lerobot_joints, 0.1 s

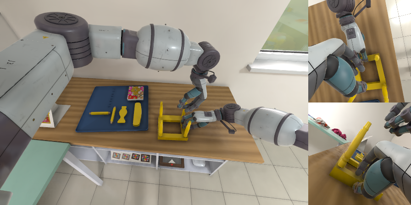R joints 80 52 -91 84 -21 52 69, 631 -141 35, -2 57 -82, -5 82 57, 18, tips 21 38 153, 30 77 154, 5 77 154. L joints 115 13 -102 91 93 -80 10, 621 -93 218, -23 58 -78, -31 72 63, 26, tips 22 -34 153, 33 -81 155, 9 -81 155. Torso joints 497. Base. Head 6 46. Camera 183 9 685, 69 7 -72, 10 -99 0
{"right_j1.pos": 80.1, "right_j2.pos": 52.0, "right_j3.pos": -91.2, "right_j4.pos": 84.1, "right_j5.pos": -20.5, "right_j6.pos": 52.2, "right_j7.pos": 69.4, "right_grip.pos": 15, "right_thumb_x.pos": 21.4, "right_thumb_y.pos": 38.5, "right_thumb_z.pos": 153.0, "right_index_x.pos": 30.0, "right_index_y.pos": 77.2, "right_index_z.pos": 154.3, "right_middle_x.pos": 5.3, "right_middle_y.pos": 77.0, "right_middle_z.pos": 154.2, "left_j1.pos": 114.6, "left_j2.pos": 12.7, "left_j3.pos": -102.3, "left_j4.pos": 90.7, "left_j5.pos": 93.3, "left_j6.pos": -80.5, "left_j7.pos": 9.7, "left_grip.pos": 22, "left_thumb_x.pos": 21.7, "left_thumb_y.pos": -34.4, "left_thumb_z.pos": 153.5, "left_index_x.pos": 33.5, "left_index_y.pos": -80.7, "left_index_z.pos": 154.5, "left_middle_x.pos": 8.8, "left_middle_y.pos": -81.3, "left_middle_z.pos": 154.8, "t1.pos": 496.8, "forward.pos": 0.0, "left.pos": 0.0, "turn_left.pos": 0.0, "pan.pos": 6.0, "tilt.pos": 46.0}

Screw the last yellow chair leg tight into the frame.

{"right_j1.pos": 80.4, "right_j2.pos": 51.7, "right_j3.pos": -91.7, "right_j4.pos": 83.9, "right_j5.pos": -21.1, "right_j6.pos": 51.9, "right_j7.pos": 70.1, "right_grip.pos": 13, "right_thumb_x.pos": 21.1, "right_thumb_y.pos": 38.6, "right_thumb_z.pos": 153.4, "right_index_x.pos": 30.0, "right_index_y.pos": 77.3, "right_index_z.pos": 154.3, "right_middle_x.pos": 6.3, "right_middle_y.pos": 72.0, "right_middle_z.pos": 154.2, "left_j1.pos": 117.4, "left_j2.pos": 12.9, "left_j3.pos": -104.9, "left_j4.pos": 95.9, "left_j5.pos": 88.2, "left_j6.pos": -80.7, "left_j7.pos": 37.1, "left_grip.pos": 22, "left_thumb_x.pos": 21.8, "left_thumb_y.pos": -34.3, "left_thumb_z.pos": 153.4, "left_index_x.pos": 33.5, "left_index_y.pos": -80.6, "left_index_z.pos": 154.6, "left_middle_x.pos": 8.8, "left_middle_y.pos": -81.1, "left_middle_z.pos": 154.7, "t1.pos": 495.3, "forward.pos": 0.0, "left.pos": 0.0, "turn_left.pos": 0.0, "pan.pos": 6.0, "tilt.pos": 46.0}
